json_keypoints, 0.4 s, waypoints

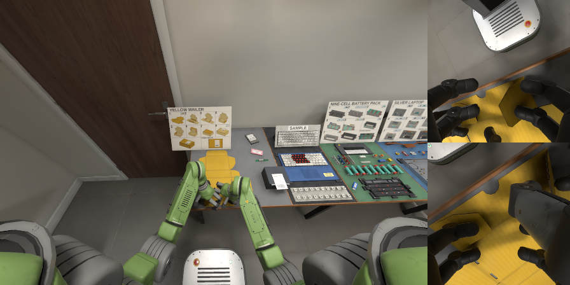R 419 -61 16, 24 23 -94, 43 84 31, 46, tips 18 -30 129, 18 32 130, -18 32 130, -18 -32 130. L 363 15 35, -24 -24 -94, 43 84 -32, 48, tips 18 32 131, 18 -32 131, -18 -32 131, -18 28 130. Base. Camera 109 -2 811, 66 -1 -75, -1 -100 0
{"right": {"points": [390.7, -88.3, 129.1, 404.9, -88.8, 5.4, 433.8, -32.8, 26.3], "thumb": [18.4, -30.2, 129.4], "index": [18.4, 32.2, 130.3], "middle": [-18.4, 31.7, 130.1], "ring": [-18.4, -31.7, 130.4]}, "left": {"points": [392.2, 43.6, 147.6, 377.7, 44.1, 23.6, 348.2, -13.3, 45.7], "thumb": [18.4, 32.1, 130.7], "index": [18.4, -32.1, 130.8], "middle": [-18.4, -31.7, 130.6], "ring": [-18.4, 28.4, 130.2]}, "base": [0.0, 0.0, 0.000]}

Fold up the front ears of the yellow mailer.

{"right": {"points": [389.1, -88.5, 124.8, 403.5, -89.5, 0.8, 433.1, -31.8, 22.7], "thumb": [18.4, -32.2, 132.4], "index": [18.4, 32.3, 130.2], "middle": [-18.4, 31.8, 129.9], "ring": [-18.4, -32.0, 130.4]}, "left": {"points": [391.6, 36.8, 124.3, 377.3, 37.2, 0.3, 347.5, -20.1, 22.4], "thumb": [18.4, 32.3, 130.7], "index": [18.4, -32.2, 130.7], "middle": [-18.4, -31.7, 130.5], "ring": [-18.4, 30.9, 131.1]}, "base": [-0.1, 0.1, 0.000]}
